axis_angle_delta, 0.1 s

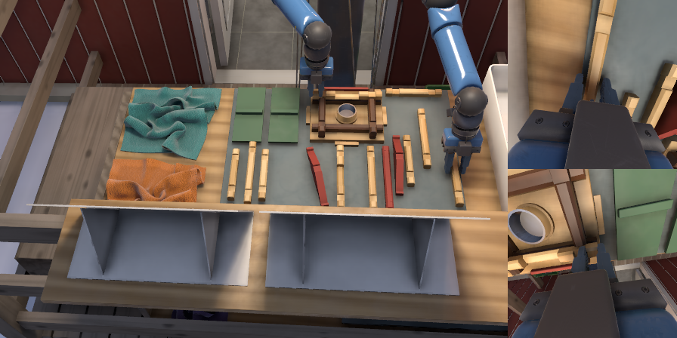R 336 -84 87, 0 0 -100, 0 -100 0, 19. L 576 310 36, 26 0 -96, 0 -100 0, 32. Base. Camera 1501 -99 1366, -56 -10 -82, -7 99 -7

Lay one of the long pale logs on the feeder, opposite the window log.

right position: 0.0 0.0 -0.1; rotation: 0.12 -0.03 0.99 0.4; gripper: 2.9
left position: 0.0 0.0 -0.1; rotation: 0.27 -0.96 -0.08 0.1; gripper: 0.0
base: 0.0 0.0 0.0
